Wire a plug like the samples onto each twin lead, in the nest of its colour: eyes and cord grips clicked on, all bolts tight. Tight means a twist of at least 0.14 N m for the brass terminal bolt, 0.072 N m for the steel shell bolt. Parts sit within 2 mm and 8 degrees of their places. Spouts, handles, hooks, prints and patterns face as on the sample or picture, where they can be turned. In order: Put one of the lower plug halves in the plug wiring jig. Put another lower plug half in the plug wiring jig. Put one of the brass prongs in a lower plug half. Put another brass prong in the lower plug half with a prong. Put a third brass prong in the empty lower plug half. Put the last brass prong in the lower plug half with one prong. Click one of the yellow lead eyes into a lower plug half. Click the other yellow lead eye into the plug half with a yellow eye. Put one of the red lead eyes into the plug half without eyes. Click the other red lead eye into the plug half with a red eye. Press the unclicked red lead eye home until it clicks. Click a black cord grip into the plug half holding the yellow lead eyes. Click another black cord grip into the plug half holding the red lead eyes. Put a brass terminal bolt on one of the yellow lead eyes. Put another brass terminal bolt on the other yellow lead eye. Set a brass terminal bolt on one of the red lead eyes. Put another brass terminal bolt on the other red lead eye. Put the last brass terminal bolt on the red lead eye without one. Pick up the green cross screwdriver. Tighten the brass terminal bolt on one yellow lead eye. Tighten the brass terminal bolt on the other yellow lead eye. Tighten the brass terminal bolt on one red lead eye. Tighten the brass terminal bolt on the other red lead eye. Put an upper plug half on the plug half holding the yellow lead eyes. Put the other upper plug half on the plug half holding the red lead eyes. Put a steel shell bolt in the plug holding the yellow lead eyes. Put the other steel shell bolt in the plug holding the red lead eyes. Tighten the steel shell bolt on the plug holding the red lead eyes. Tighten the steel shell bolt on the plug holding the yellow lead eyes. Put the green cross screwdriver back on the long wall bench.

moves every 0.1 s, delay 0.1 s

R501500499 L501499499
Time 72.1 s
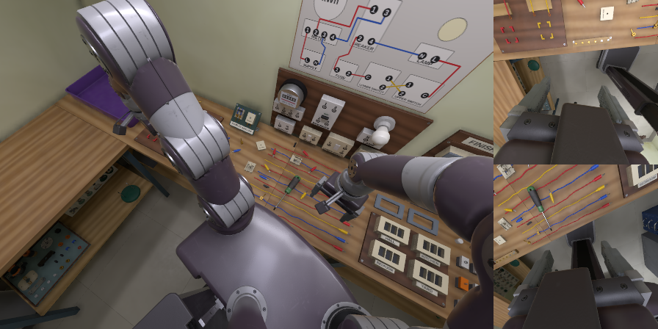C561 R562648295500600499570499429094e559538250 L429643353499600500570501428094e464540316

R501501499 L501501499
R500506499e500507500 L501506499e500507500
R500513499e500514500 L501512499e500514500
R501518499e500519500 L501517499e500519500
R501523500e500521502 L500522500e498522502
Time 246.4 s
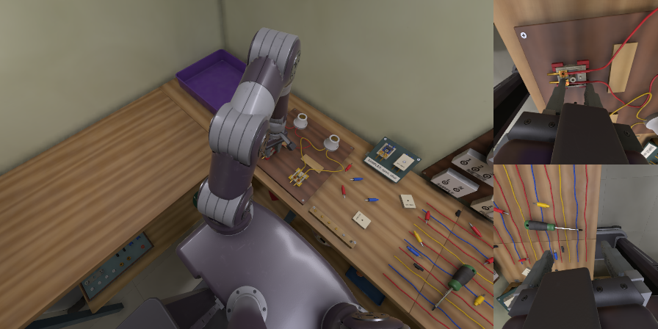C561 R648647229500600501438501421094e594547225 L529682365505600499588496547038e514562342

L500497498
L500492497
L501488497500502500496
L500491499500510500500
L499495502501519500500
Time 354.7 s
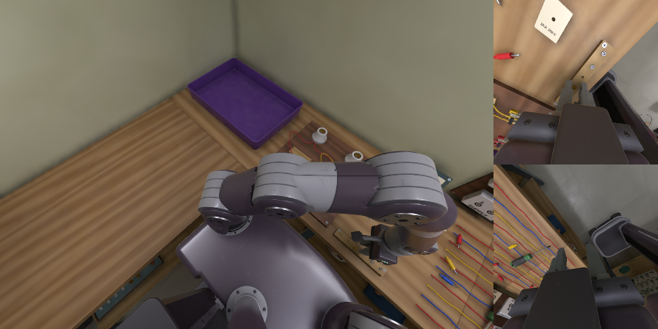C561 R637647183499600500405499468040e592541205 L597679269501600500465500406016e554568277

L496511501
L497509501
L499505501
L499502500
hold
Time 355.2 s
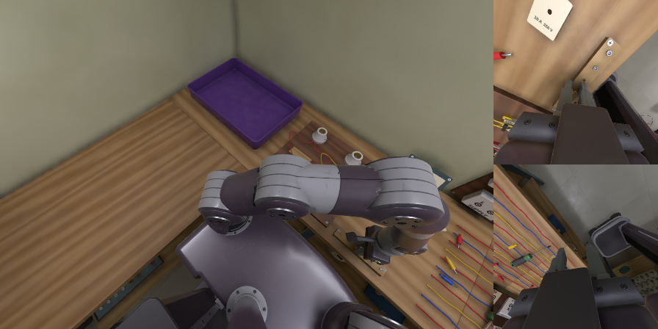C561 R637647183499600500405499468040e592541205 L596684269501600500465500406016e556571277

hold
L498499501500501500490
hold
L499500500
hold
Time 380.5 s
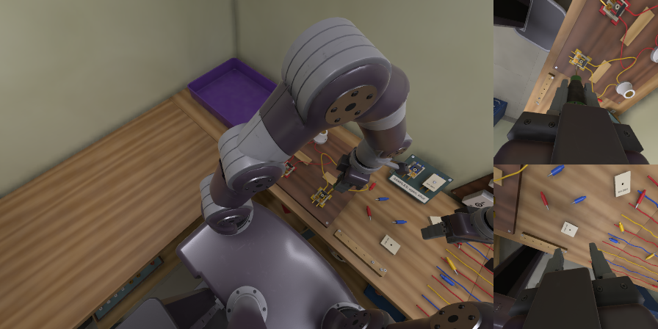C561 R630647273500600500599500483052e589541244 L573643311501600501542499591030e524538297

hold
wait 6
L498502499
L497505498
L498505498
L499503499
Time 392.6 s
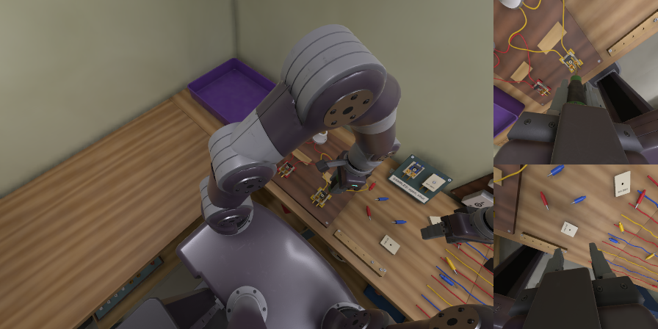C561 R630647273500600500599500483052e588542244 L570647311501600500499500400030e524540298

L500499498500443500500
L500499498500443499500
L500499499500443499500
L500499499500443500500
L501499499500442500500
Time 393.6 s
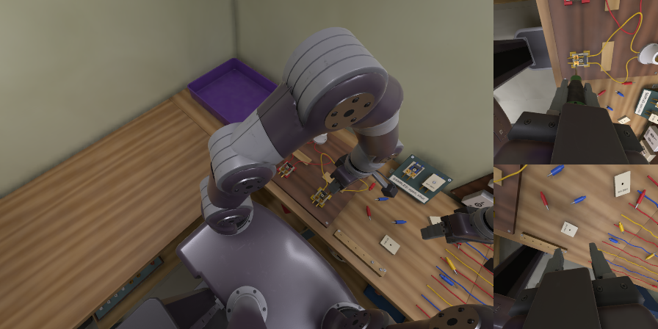C561 R630647273500600500599500483052e588542244 L572647310501600501583499556030e525540297

L499505500500493500500
L498503500500523500500
L497500499500546500500
L497500499500556500500
L497501499500559500500
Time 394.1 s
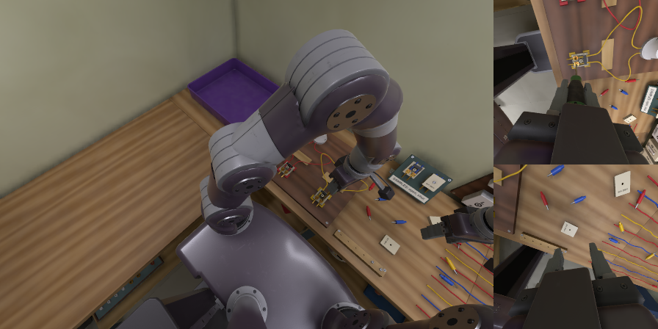C561 R630647273500600500599500483052e589542244 L571649310501600501595499532030e525541298

L497500500500558500500
L497500500500558500500
L498500501500558500500
L498500501500558501500
Re500501500 L498500501500558501500e504498502
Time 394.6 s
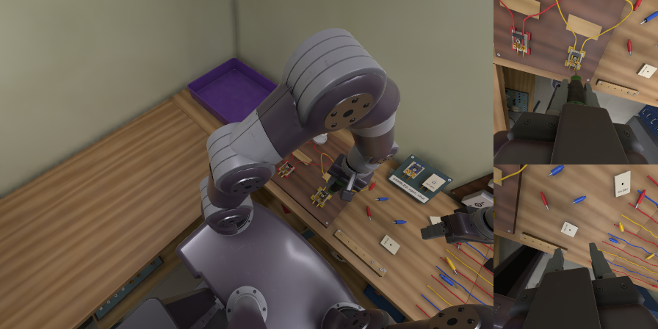C561 R630647273500600500599500483052e589542244 L571649310501600501570499429030e525541298

L498500501500559500500
L498500501500558500500
L499500501500558500500
L499500501501558500500
L500500501501558500500
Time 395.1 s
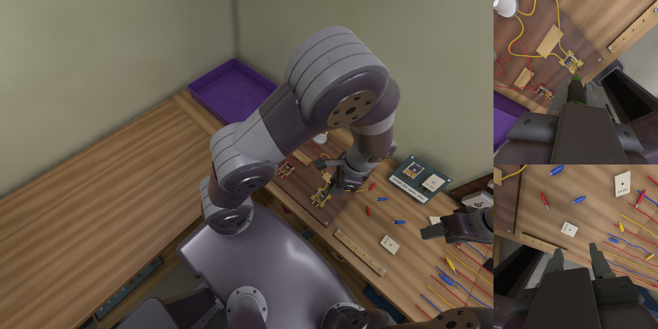C561 R630647273500600500599500483052e588542244 L571649311501600500466501406030e525541298

L500500501501558500500
L500501501501558500500
L501501501501559500500
L501501500501558501500
L501500500501558500500
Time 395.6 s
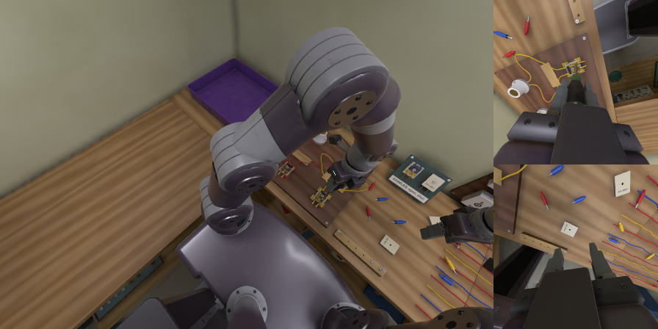C561 R630647273500600500599500483052e589542244 L571649312501600500401501489030e526541299

L500500500501558500500
L500501499501558500500
L500501499501554500500
L499500499500533500500
L499500500500512499500
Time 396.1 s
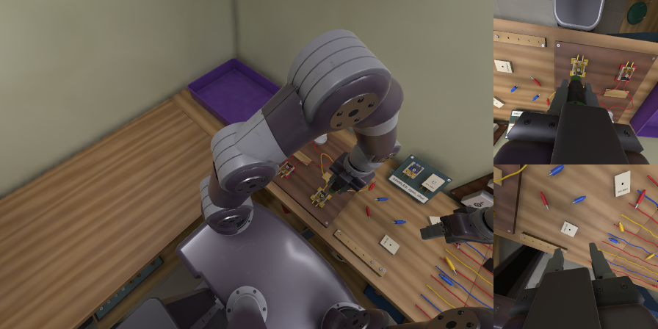C561 R631647273500600500599500483052e589542244 L572649311501600500439500579030e527541299

hold
hold
L499497500501495500500
L499494500500488500500
L499494500500470500500
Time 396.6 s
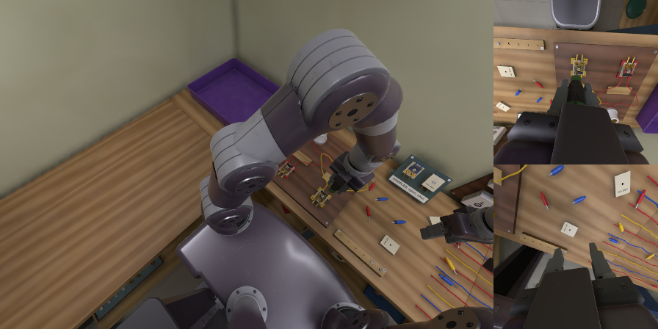C561 R630647273500600500599500483052e588542244 L572648311501600500439500579030e526541298

L498497501500451500500
L498499501500444500500
L497499500500444500500
L497499500500443500500
L497499499500443500500
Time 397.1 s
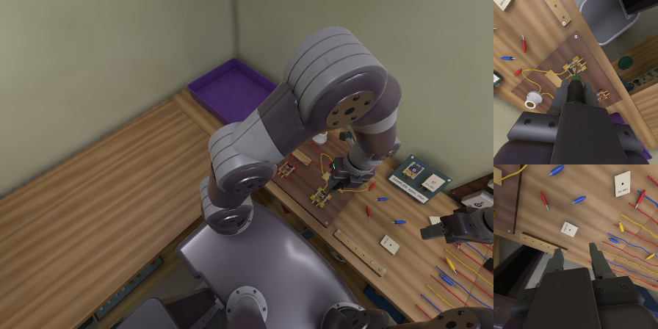C561 R630647273500600500599500483052e588542244 L571648312501600500400501497030e525541298

L498499499500443500500
L498499499500443500500
L498499499500443500500
L498499498500443500500
L498499498499443500500
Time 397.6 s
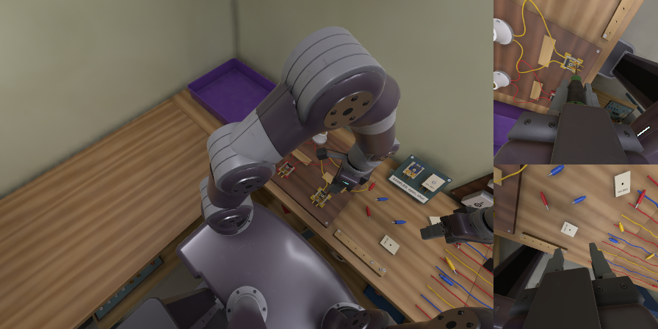C561 R630647273500600500599500483052e588542244 L571648311501600501457501410030e524540298

L498499498499444500500
L499499498500443500500
L500499498500442500500
L500499498500443499500
L500499498500443499500
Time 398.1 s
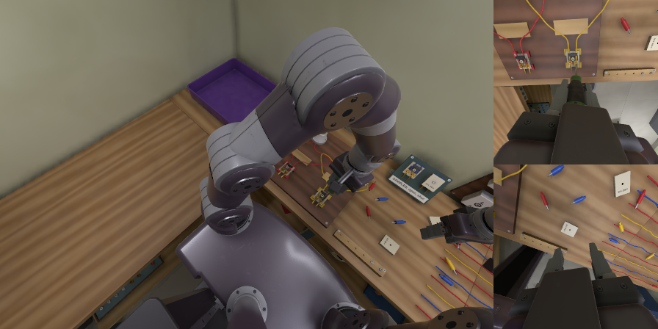C561 R630647273500600500599500483052e588542244 L571648310501600500560500420030e524540298

L500499499500443500500
L500499499499442500500
L501500499500443500500
L501499500500443500500
L500499500500443499500
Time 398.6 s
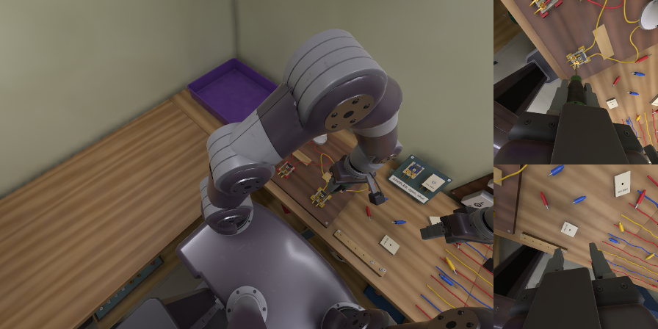C561 R630647273500600500599500483052e588542244 L571648310500600500599500516030e525541298

L500500500500446499500
L500503500500466500500
L499505500500493500500
L498503500500523500500
L498501499500547500500
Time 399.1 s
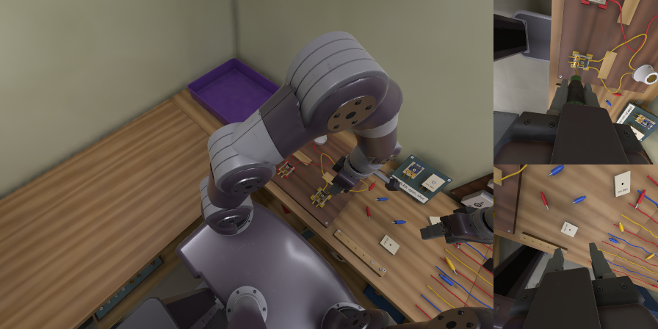C561 R630647273500600500599500483052e588542244 L572649310501600500575499566030e526541298

L497501499500557500500
L497501500500559500500
L497500500500560500500
L497500500500559500500
L497500500500558500500
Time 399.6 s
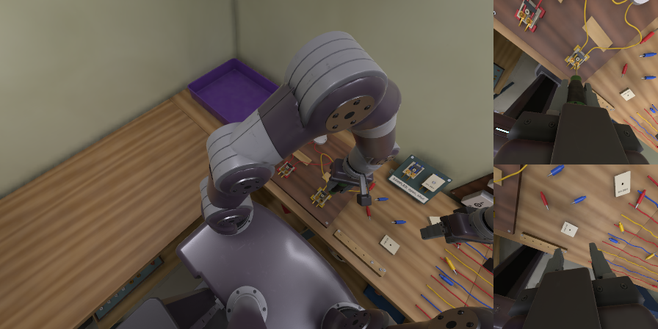C561 R631647273500600500599500483052e589542244 L571649310501600501594500465030e525541298

L497500500500558500500
L498500501500559500500
L498501501500558500500
L499501501500558500500
L499500501500558501500
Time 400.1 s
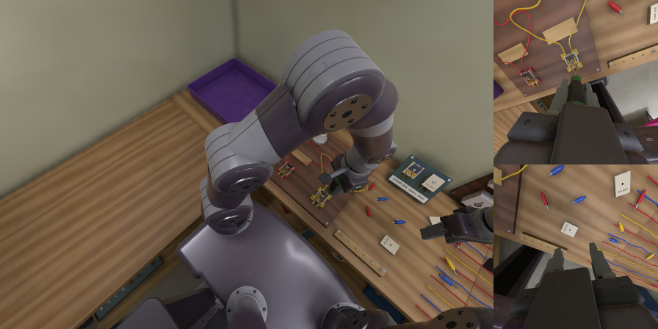C561 R630647273500600500599500483052e589542244 L570649311502600501511501401030e525541298

L500500501500559501500
L500501501500558500500
L500501501500558500500
L500500500501558500500
L500500500501558500500
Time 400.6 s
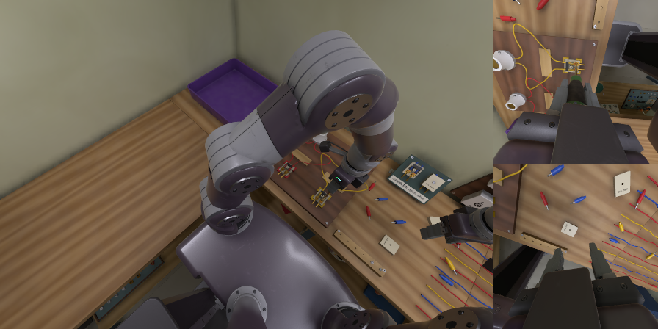C561 R630647273500600500599500483052e589542244 L571649312501600500415501447030e525542299

L500501500501558500500
L500501500500558500500
L500500500501559500500
L500501499501558500500
L500501499501554500500
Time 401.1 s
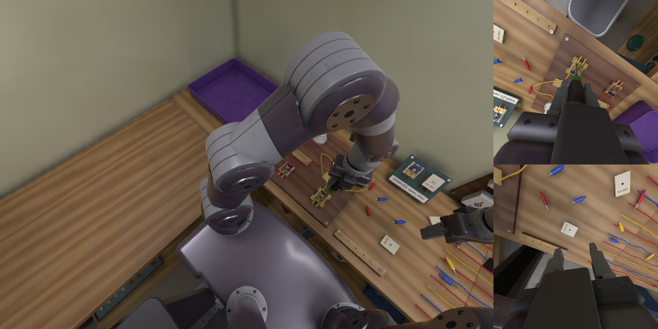C561 R631647273500600500599500483052e589542244 L572649312501600500415501553030e525542299

L500500499500534500500
hold
hold
hold
L499497500501495499500
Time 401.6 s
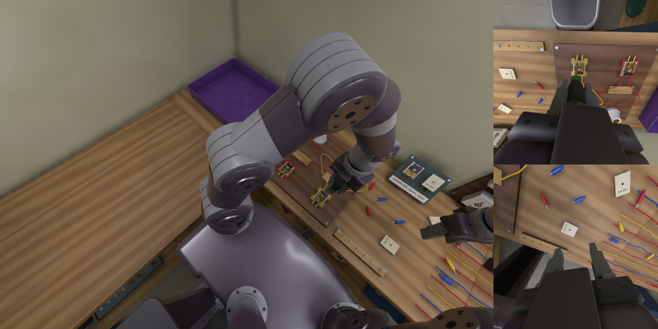C561 R630647273500600500599500483052e589542244 L572649311501600500443501582030e526542299

L499494500501488500500
L498494500500470500500
L498497501500452500500
Re500501500 L497499501500444500500e502497501
L497499500500443500500
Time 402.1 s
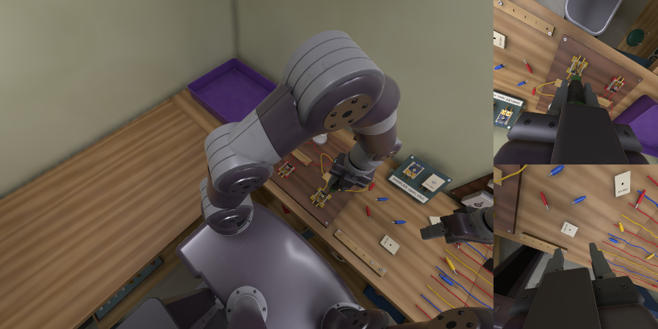C561 R630647273500600500599500483052e588542244 L572648312501600500408500540030e525541298

L498499499500443500500
L497499499500444500500
L497499499500443500500
L498500499500442500500
L498499499500443500500
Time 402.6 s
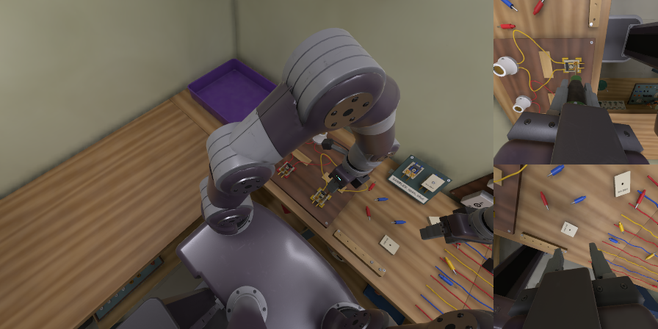C561 R630648273500600500599500483052e588543244 L571648311500600501423501437030e525541298

L498499498500444499500
L498499498500444499500
L499499498499442500500
L499499498499443500500
L499499498500443500500
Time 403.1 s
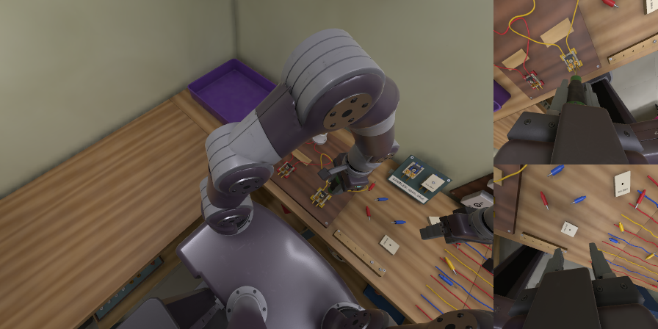C561 R630648273500600500599500483052e588543244 L570648311501600500521500402030e524541298

L500499498500443500500
L500499499500443499500
L500499499500443499500
L501499499499443500500
L501499499499443500500
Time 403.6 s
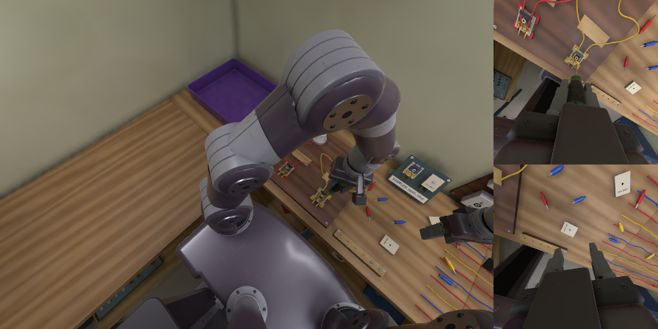C561 R630648273500600500599500483052e588543244 L571648310501600500596499473030e524541297

L501499500500442500500
L500499500500442500500
L500500500500447499500
L500503500501467499500
L499505500500493500500
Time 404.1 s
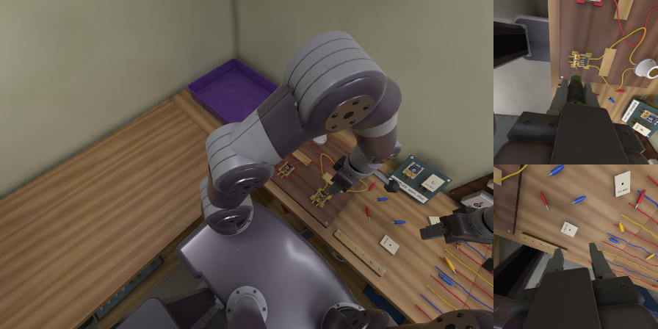C561 R630648273500600500599500483052e588543244 L572649310501600500573499568030e525541298

L498503500500523500500
L498501499500547500500
L498500499500557500500
L497501499500559500500
L497500500500558500500
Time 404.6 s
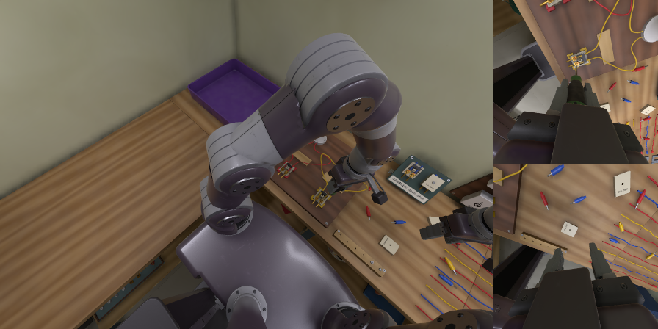C561 R630648273500600500599500483052e588543244 L571650310501600500600499509030e526542298

L497500500500558500500
L497500500500559500500
L498500500500558500500
L498500501500558500500
L498501501500558500500
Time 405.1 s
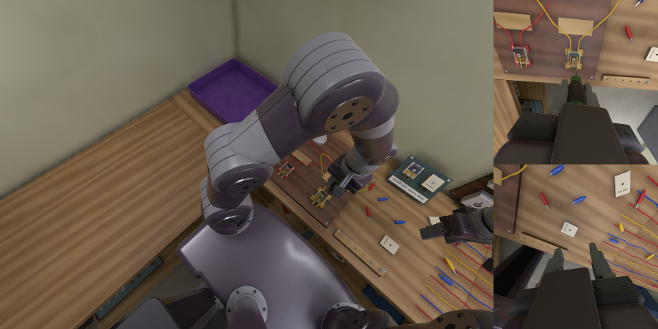C561 R630648273500600500599500483052e588543244 L571650310501600501552500415030e525542298

L499501501500558500500
L499500501500558501500
L499500501500558501500
L500501501500558500500
L500501501500558500500
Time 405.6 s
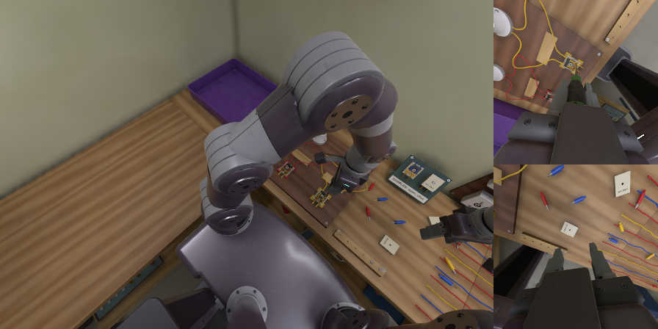C561 R630648273500600500599500483052e588543244 L571650311501600500447501415030e525542298

L500500500501559500500
L500500500501558500500
L500501500501558500500
L500501500501558500500
L500500500501559500500
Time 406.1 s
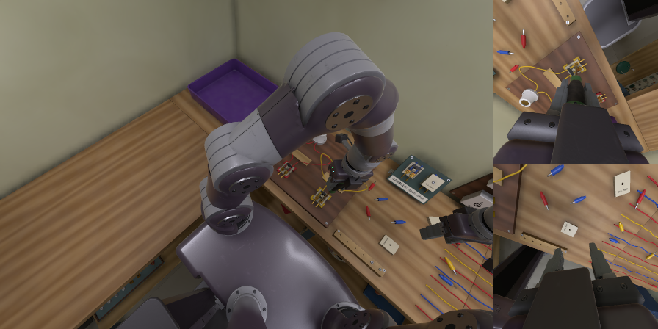C561 R630648273500600500599500483052e588543244 L572650312501600500401501511030e525542299

L500500499501558500500
L500501499501554500500
L500501499500533500500
L499500500500511500500
hold
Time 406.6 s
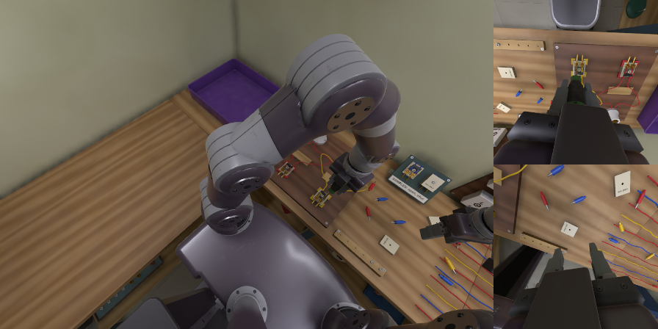C561 R631648273500600500599500483052e588543244 L572650311501600500443500582030e526542299

hold
L499497500501495500500
L499494500501488500500
L499494500500472499500
L498497500500455499500
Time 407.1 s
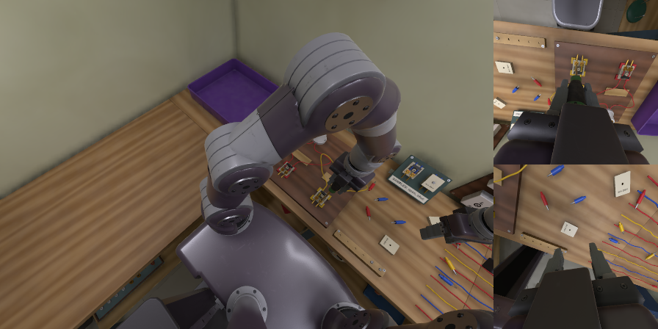C561 R630648273500600500599500483052e588543244 L572648311501600501432500573030e525542298

L497499501500448500500
L498499501499447500500
L498499500499447500500
L497499499500448500500
L497499499500447500500
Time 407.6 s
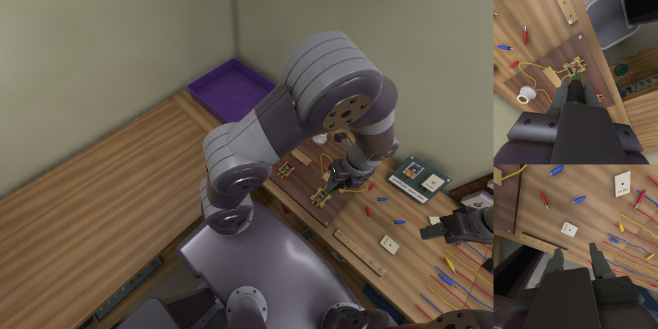C561 R630648273500600500599500483052e588543244 L571648312501600500401501484030e524542298

L498499499500447500500
L498499499500447500500
L498499498499448500500
Re500501500 L498499498499447500500e503497501
L498499498500447500500
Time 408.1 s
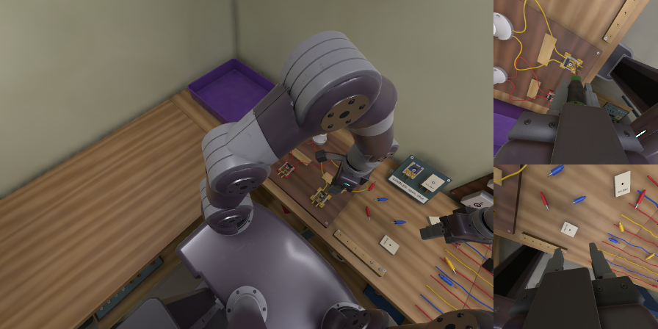C561 R630648273500600500599500483052e588543244 L571648311501600500462501408030e524541298

L499500498500447500500
L499500498500447500500
L499499499499447500500
L499499499499450500500
L499502499500469500500
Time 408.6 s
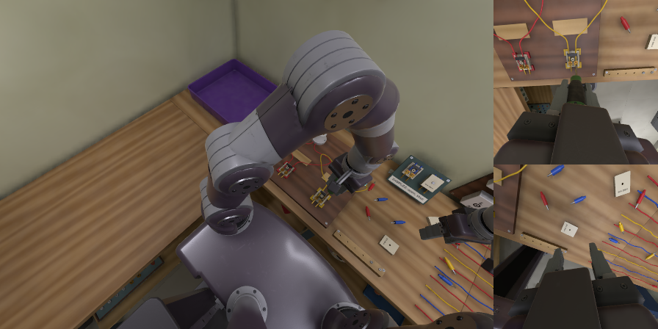C561 R630648273500600500599500483052e588544244 L571649310501600500558500418030e525541298

L499505499500493500500
L499504500500518499500
L498501500500538499500
L499500501500546500500
L499500501500547500500
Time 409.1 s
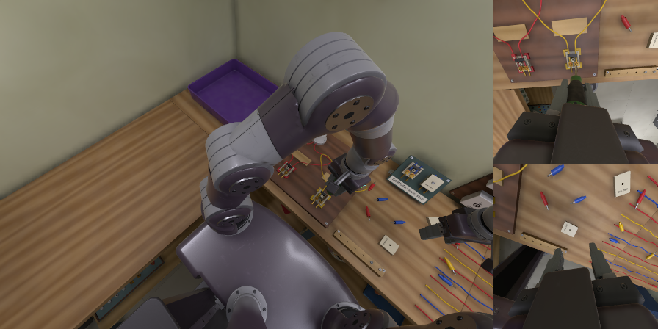C561 R630648273500600500599500483052e588544244 L570650310501600500540500408030e525542298

L499501501500546500500
L499500501500546500500
L499500501500547500500
L499501500500544500500
L499501500501527500500
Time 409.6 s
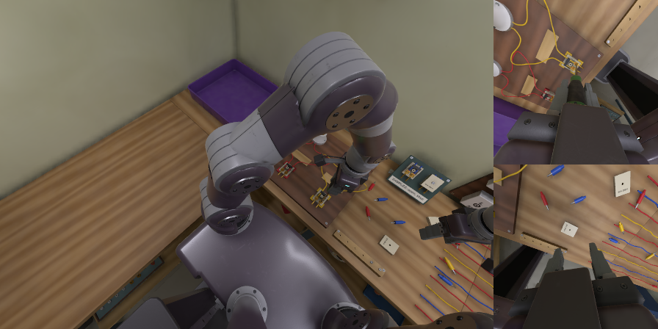C561 R630648273500600500599500483052e588544244 L571650311501600500454500411030e525542299

L499500500500509500500
hold
hold
L499500499501509500500
L499500499501517500500
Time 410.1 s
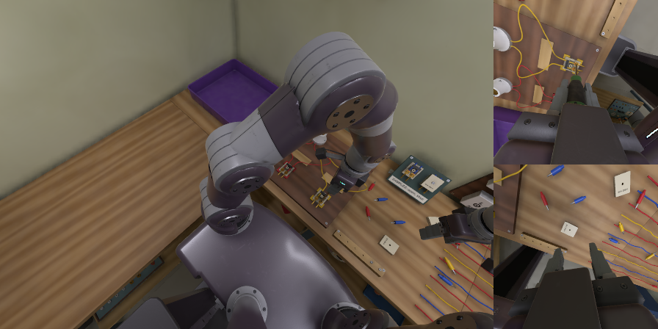C561 R630648273500600500599500483052e588544244 L571650311501600500439501421030e526542299

L499500500500512500500
hold
hold
L499500500500500500500
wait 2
L499500500500509500500
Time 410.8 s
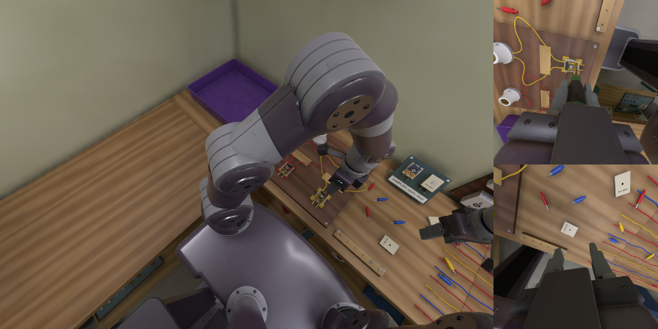C561 R630648273500600500599500483052e588544244 L571650311501600500428501431030e526542299

L499500500500517500500
L499500500500513500500
hold
hold
L499500500500509500500
